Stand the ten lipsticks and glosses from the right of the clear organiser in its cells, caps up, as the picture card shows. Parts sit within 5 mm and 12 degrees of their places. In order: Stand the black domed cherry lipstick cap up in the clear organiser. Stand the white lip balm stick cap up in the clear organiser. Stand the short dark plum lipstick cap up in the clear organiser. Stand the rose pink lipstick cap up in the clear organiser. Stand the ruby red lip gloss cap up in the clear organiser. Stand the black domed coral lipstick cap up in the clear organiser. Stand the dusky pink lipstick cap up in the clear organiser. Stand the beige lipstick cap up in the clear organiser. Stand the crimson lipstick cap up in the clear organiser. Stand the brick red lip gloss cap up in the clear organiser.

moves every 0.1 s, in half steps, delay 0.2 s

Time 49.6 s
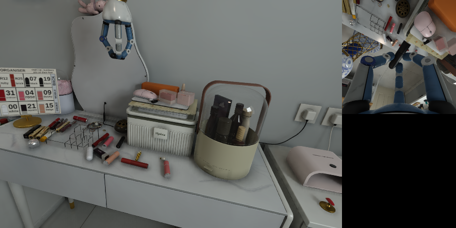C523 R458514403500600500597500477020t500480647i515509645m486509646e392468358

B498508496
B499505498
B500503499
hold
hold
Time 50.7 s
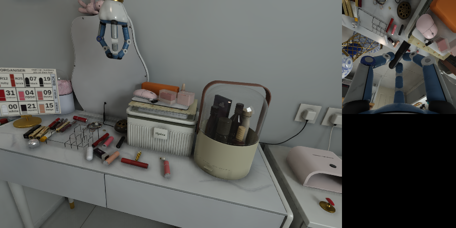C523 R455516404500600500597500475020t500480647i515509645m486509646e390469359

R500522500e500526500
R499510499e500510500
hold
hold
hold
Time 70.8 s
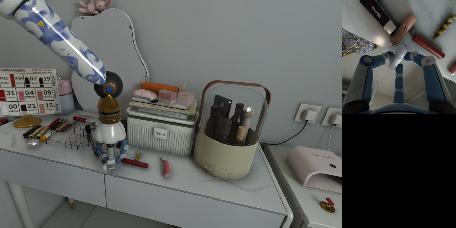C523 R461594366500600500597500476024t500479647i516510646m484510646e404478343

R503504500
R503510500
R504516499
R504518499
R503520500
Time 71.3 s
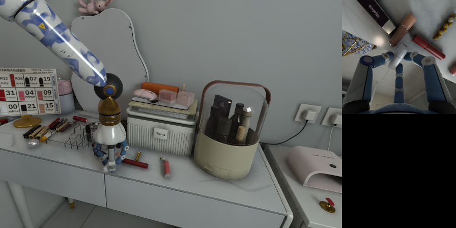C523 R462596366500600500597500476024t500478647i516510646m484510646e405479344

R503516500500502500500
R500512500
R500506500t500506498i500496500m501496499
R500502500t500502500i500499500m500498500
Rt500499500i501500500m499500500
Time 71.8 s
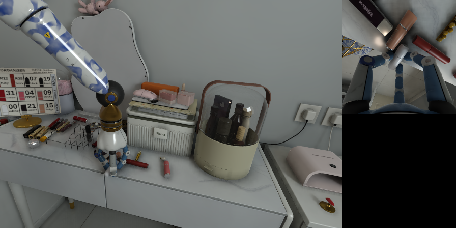C523 R463600366500600500597500475024t500478647i516510646m484510646e407482344

Rt500499500i501501500m499501500
Rt500498500i502501500m498501500
Rt500498500i503501500m497501500
Rt500494500i507503500m493503500
Rt500491499i509504500m492504500
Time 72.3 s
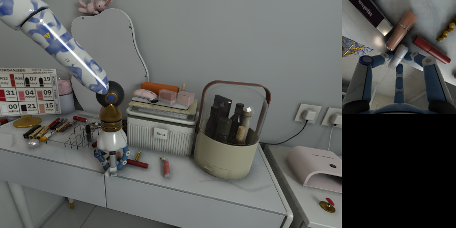C523 R463600366500600500597500475028t500476647i517512646m482512646e407482344

Rt500491499m493503500
Rt500495499
Rt500500501
R500492500t500502500
R500484500
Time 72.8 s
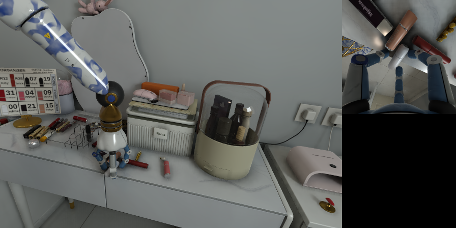C523 R463600366500600500597500475046t500467646i526516646m474515646e407482344

R499474499503500500500
R499470496507500499500
R498472491521500497500
R495480483536498494500
R494492476550498489500
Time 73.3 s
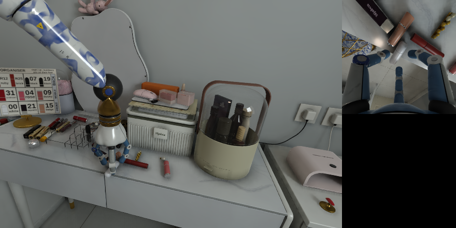C523 R462593366502600508597500476045t500469646i526516646m474515646e405476339

R491500473559500487500t500502500i499499500m502499500e525498324
R493504471563500486500t500504500i497498500m504498500e527532287
R493504471566500486500
R494508473567500484500t500504500i497498500m504498500
R495512474569500483500t500504500i497498500m503498500
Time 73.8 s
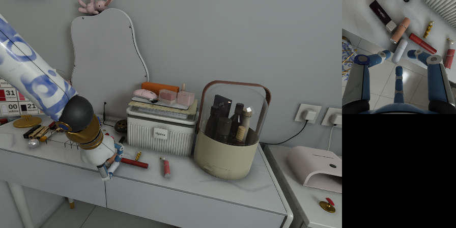C523 R460593359513579560597501477038t500473646i524514646m477514646e411480292

R497516473569500483500t500500501i500499500m501499500
R495520474569500483500t500503499i495497498m505497498
R497522479564500484500t500501500i499499500m501499500
R497524479557500485500t500502499i498499499m502499499
R496520484544502489500t500504499i496498499m505497499
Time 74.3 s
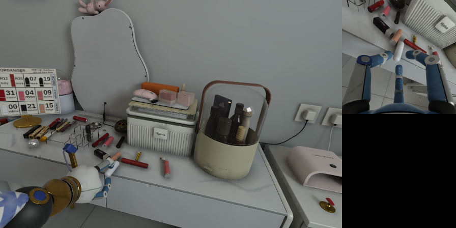C523 R459597353521529593598501478030t500476646i520512645m481511646e400529248

R498512491529502493500t500500501i500500501m499501501
R499506496t500501500i499500500m501499500
R499502499504500499500t500498501i502501502m497502501
hold
hold
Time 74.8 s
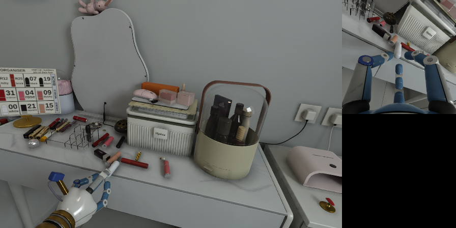C523 R459599351523511597597500477028t500477646i519511646m482511646e393549246

R501502504
R501506510
R501506516500502500500
R502506520
R503504521
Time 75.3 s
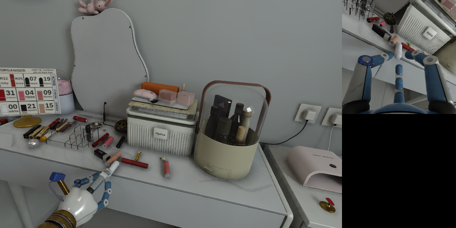C523 R459600353523510597597500477031t500476647i521512647m480512646e393551247

R505504520499502501500
R502502514
R501500510t500503500i497498499m502499500
Rt500505500i495497499m504498500
Ri495497500
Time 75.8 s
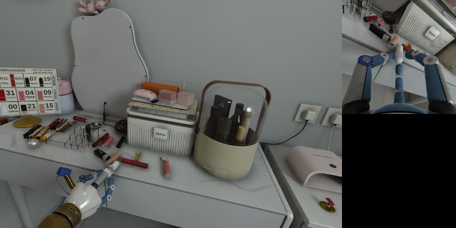C523 R460601358524511596597500476030t500477647i520512647m480512646e395552249

Rt500505500i496498500m504498500
Rt500505500i496498500m504498500
Rt500505500i496498500m504498500
Rt500505500i496498500m504497500
Rt500502499i498499499m502498499
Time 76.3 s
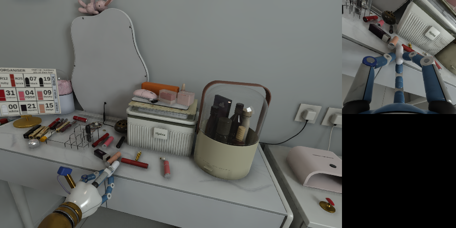C523 R460601358524511596597500476018t500484647i515508647m485509647e395552249

Rt500504497i494496496m506496496
Rm506496496
Ri495497497
R500494500499500501500m505497498
R499484499496500501500
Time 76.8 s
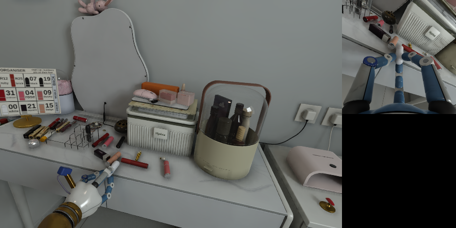C523 R460601358524511596597501476016t500484646i514508646m486509646e395552249

R497472497489500502500
R490460498480500505500
R473446500469498507500
R456434505459498511500
R440428512447500513500
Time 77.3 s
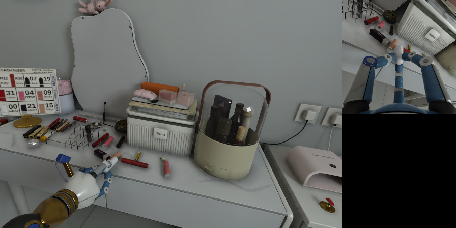C523 R457592357523527593597500476016t500484646i514508646m485509646e397534246

R430430516443500515500
R430442527441498516500
R435454541440498517500e479278696
R444470552446498515500e466334708
R455484555454498512500e459388698
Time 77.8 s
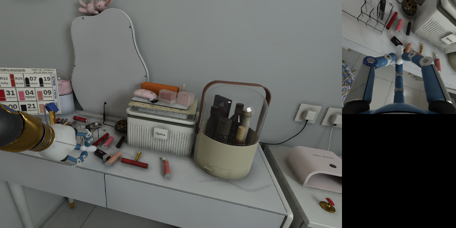C523 R439577363516574566597501476016t500484646i514508646m485509646e396473275

R464490558459498511500e452428683
R466490561460500510500e448456662
R464492561459500508500e456478636
R465494562457498510500e473496612
R463498566454500512500e487514604
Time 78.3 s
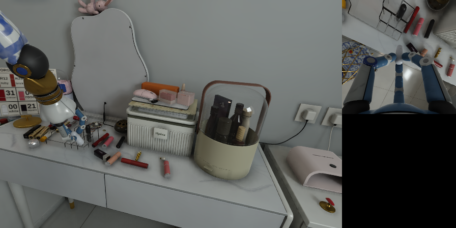C523 R427575378507594532597501476016t500484646i514508646m485509646e384454321

R457500575449500512500e496532610
R462500568453500508500
R474500546466500504500
R486500524481500503500
hold
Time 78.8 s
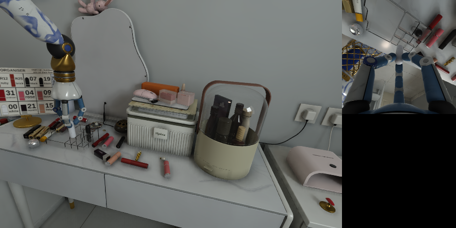C523 R416574395498600491597500476016t500484646i514508646m485509646e382461346

R499502501
hold
hold
R499500501497500500500
R494500503
R491502502496498498500
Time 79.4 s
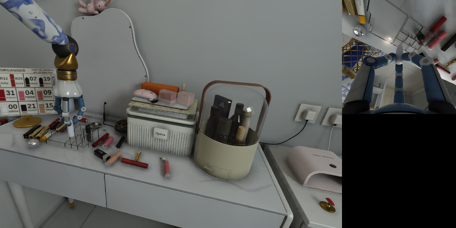C523 R415574395497599489597500476016t500484646i514508646m485509646e382462348

R490506504496498496500
R490508504496500496500
R496508501
hold
hold
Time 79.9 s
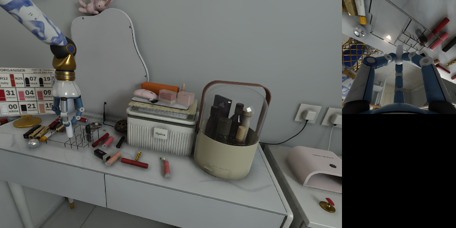C523 R413576396500599486597497476016t500484646i514508646m485509646e381463351

hold
R499500499
hold
R499502499t500503499i496497498m506497497
R499506499
R499514499
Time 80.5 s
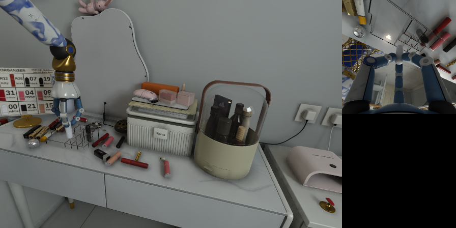C523 R413577396500599486597497476016t500484646i514508646m486509646e381463351

R500520500
R500524500
R500528500
R500526500
R499522499
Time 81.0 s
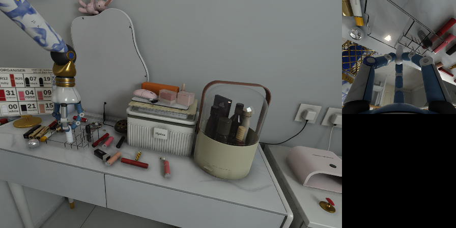C523 R413583396500599486597497476016t500484646i514507646m486509646e383466353

R499514499
R500508500
R500504500
hold
hold
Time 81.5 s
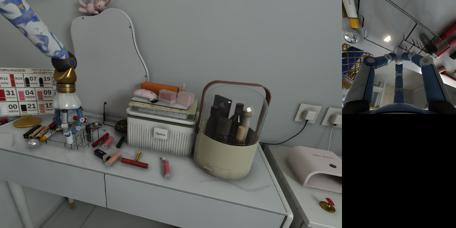C523 R413586396500599486597497476016t500484646i514507646m486509646e384467355

Rt500503499i497499499m504497498
Rt500501500i499500500m501499500
Rt500499500i501500500m499500500
Rt500499500i501501500m499501500
Rt500498500i502501500m498501500
Rt500498500
hold
Ri501501500
Rt500499500
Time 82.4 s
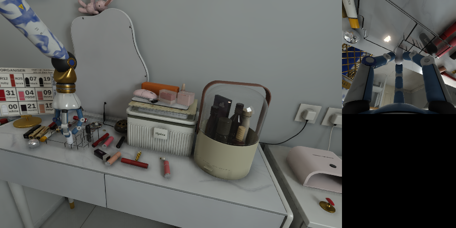C523 R413586396500599486597497476021t500481647i516509647m483510647e384467355

R500494500i501501500
R501484499
R504470499
R512458495503498500500
R535458484504494502500
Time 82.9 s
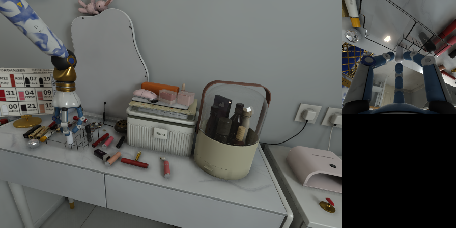C523 R414582396500599486597497477023t500480647i517509647m483510647e383466353

R559468473507490502500t500498500i502502500m497501500
R582490465510486502500t500492500i507504500m493504500
R594512460513484502500t500491500i508505500m492505500
R591538460511486500500
R579550465508488500500
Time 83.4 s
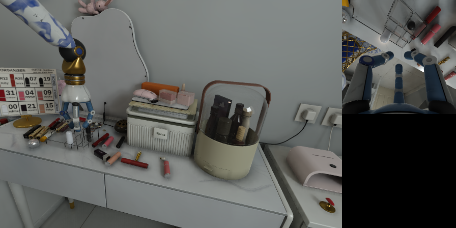C523 R431578388499600494599500487035t500474647i522512647m478512647e389465344

R558544474507490499500e550532481
R535530484506494500500
R514516492
R504506499501498499500
hold
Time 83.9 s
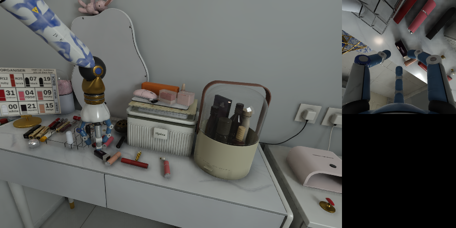C523 R445588382499600500600501494042t500471647i526515647m475515647e401472340

hold
R499506501
R500514500
R503524500
R503532500500502497500
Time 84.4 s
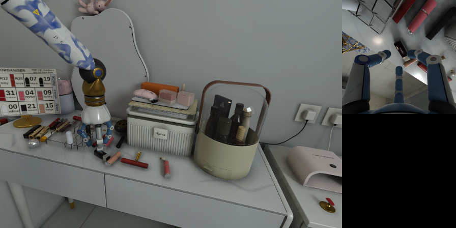C523 R445589382499600500600501495042t500471647i526515647m475515647e401473340

R503536500
R501534501
R501528501
R500524500
R500516500
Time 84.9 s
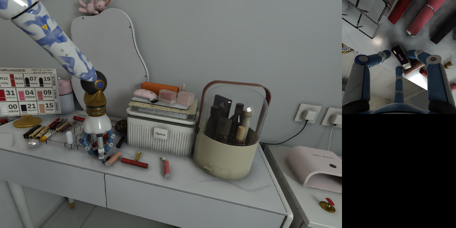C523 R445598383500600500600500494042t500471647i526515647m475515647e404478343

R500510500
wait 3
R499504499m499500500
R499502499
R500500500
R500498500t500499500i500500501
Rt500503500i498499500m502499500
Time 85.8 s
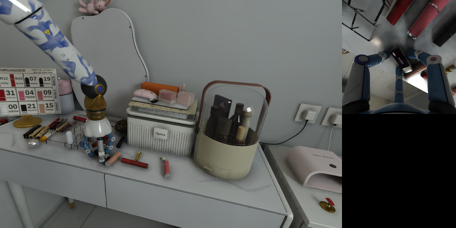C523 R446600383500600500600500494043t500471647i526515647m474515646e405479344

Rt500505500i496498500m504498500
Ri495497500
Rt500505500i495497500m504498500
Rt500505500i496497500m504498500
Rt500505500i495497500m504498500
Rt500505500i498499500m504498500
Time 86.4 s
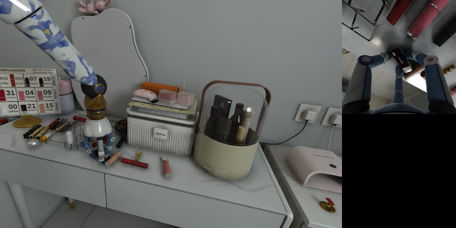C523 R445600383501600500600499494031t500477647i520512647m479512646e404478344

Rt500499500i500500499m504497500
Ri500500499m505497500
hold
Rm505498500
Rm503499500
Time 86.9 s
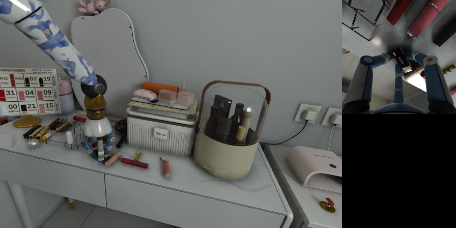C523 R446600383501600500600499494027t500478647i521512647m483509647e404478344

Rt500504498i495498498m505498497
Rt500507498i492496497m508496496
R500498500
R500492500
R499484499500498500500i492496497
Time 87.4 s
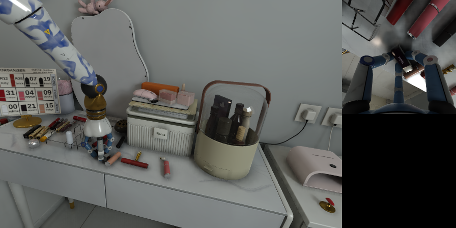C523 R446599383500600500600500494021t500482646i521511647m486506646e404478344

R500474497500494500500t500502499m505499498
R500468497500486500500m505500498
R499474493500468500500
R496484487500450500500
R496492484500434503500
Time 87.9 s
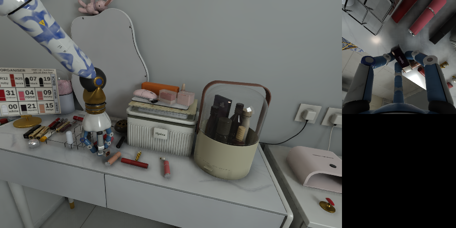C523 R445593382501600500600499507021t500482646i521511647m486506646e403475341

R497498481500422503500
R498502480500418500500
R497502481500420500500e516504464
R497502481500420500500m506501498
R495502480499420501500
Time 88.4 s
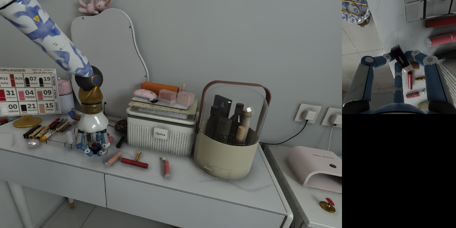C523 R444593377501600500570499572021t500482646i521511647m486506646e406474332

R495500480499418501500
R495502480501418501500
R497502481501424501500m505499498
R496500484500432500500
R496500487500448500500
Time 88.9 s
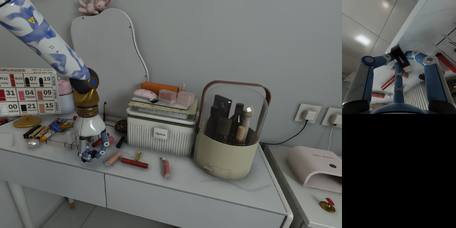C523 R443593371500600500500500600021t500482646i521511647m487506646e409475323

R498500491500468500500
R500500497500484500500
hold
R500500500
hold
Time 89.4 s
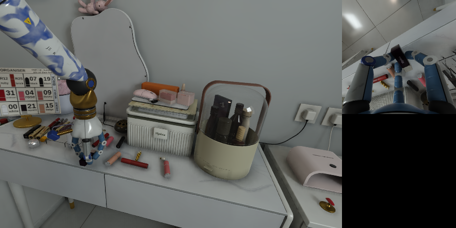C523 R443593370500600500472500596021t500482646i521511647m487506646e410476319

hold
R500506500
R500514500
R500520500
R499522499
R499518499
R500510500i494497498m504499498e507510499
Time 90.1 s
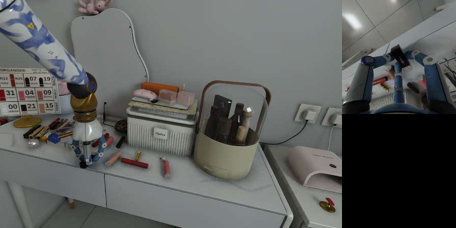C523 R443597370500600500472500596021t500482646i521511647m487506646e411478321

R500504500t500501500i498499500m501500500
Rt500499500i501500500m499500500
Rt500498500i501501500m499501500
Rt500497500i501501499m498502500
Rt500497500i502501499m498502500
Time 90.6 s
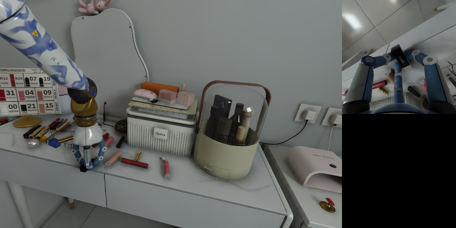C523 R443599369500600500472500596023t500481646i522512647m486506646e412479321

Rt500494500i505503499m494505500
Rt500491500i507504500m490507500
Rt500492501i504503501m490507501
Ri501501501
R500498500i498500500
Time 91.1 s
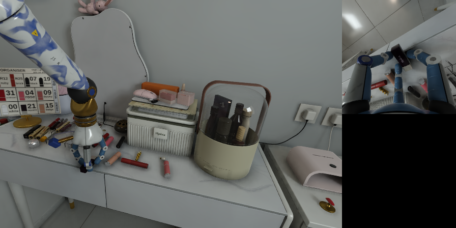C523 R443599369500600500472500596041t500472646i528515646m477512646e412479321

R500492500t500499500
R500482500
R500470497503504500500m500501500
R499464496509510498500
R496470490521522497500
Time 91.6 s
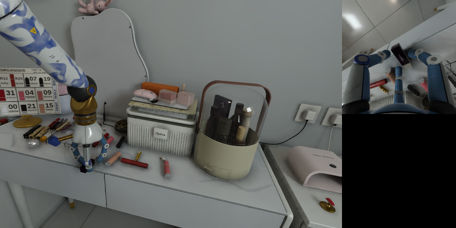C523 R443596370501600501472499596044t500470646i526516647m474514647e411477319

R495478486535536497500
R492484480547546500500
R491490478554552505500t500502500i498498500m503498500
R492494477558554509500i498498499m502498499
R492494477559550514500t500505499i494496498m507496498
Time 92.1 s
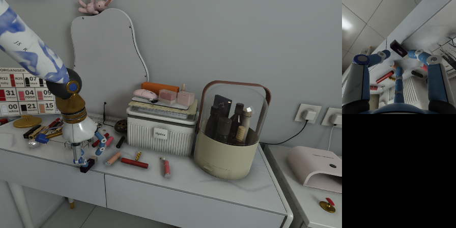C523 R441589366508594534508466594043t500470646i526515647m474515647e405470301

R491500478560548518500t500503500i497498500m502499500
R491506478561544522500t500502499i497498499m504498499
R492516480563540527500t500500501i501501501m499500501
R495524480564538531500t500501500i499500500m502499500
R494530481567532534500t500505499i495497498m505497498
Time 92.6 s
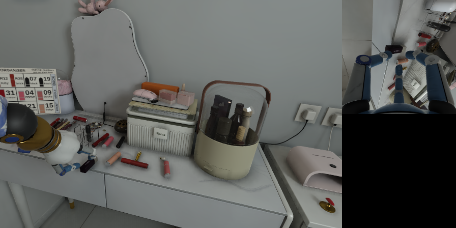C523 R440589361516570570548433556034t500474646i522512646m479512646e402497259

R494530481565526535500t500501500i499500500m501500500
R492530483561522536500i501501501m498501501
R492530486557516535500i503502502
R496522490546508526500
R497514494530504518500t500499500
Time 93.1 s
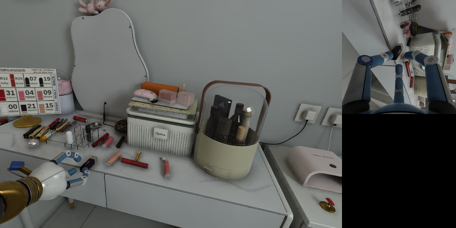C523 R438597356522522595581442494033t500476646i521513646m479512646e375556238

R499506499514502509500
hold
hold
R500506503
R503512506e511498503
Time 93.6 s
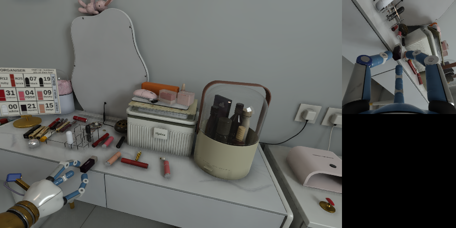C523 R438599355523510597585450485034t500475646i522513647m478512647e369567240

R505514512e518498505
R506514519499500501500e519504509
R506510521e519504509
R505506520e521500508
R504502516e517498506
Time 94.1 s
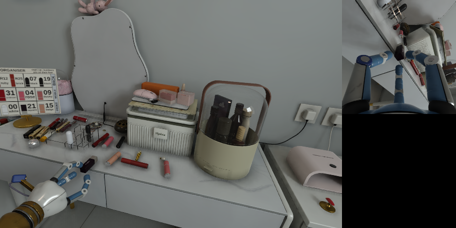C523 R439602359523511597586450486034t500475646i522513647m478512647e373567242

R502500511t500502500i498498500m503499500e511498503
Rt500504500i496497500m504498500e506500503
Rm505497500
Rt500504500i495498500m505497500
Rt500504500i495498500m505497500
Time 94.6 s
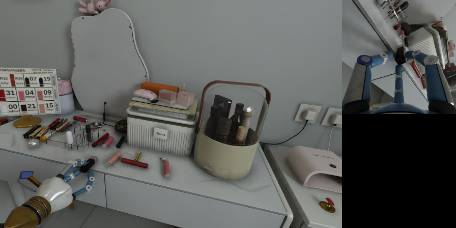C523 R440602362523511597586451485028t500478646i519511647m481511647e376567243

Rt500504500i498499500m505497500
Rt500504500i500500499m501500499
Rt500502500i500500499m500500499
Rt500502499i493496497m505497497
Rt500503498i491495497m508495497
